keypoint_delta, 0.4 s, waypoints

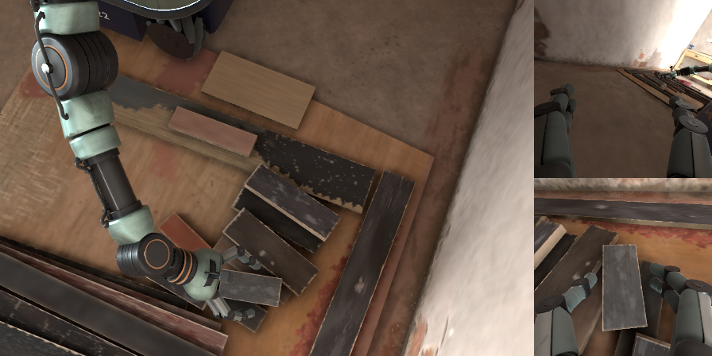R 1 1034 147, 72 68 -12, -20 3 -98, 74, tips 0 -46 146, 12 45 146, -12 45 147. L 237 958 1007, 22 7 -97, -92 -32 -23, 126, tips 0 75 145, 12 -74 147, -12 -74 147. Camera 1085, 3 94 33, 100 -3 0

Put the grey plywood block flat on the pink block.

R500501500500500495502500505t500504500i500495500m500496500 L500500500500500500500500500
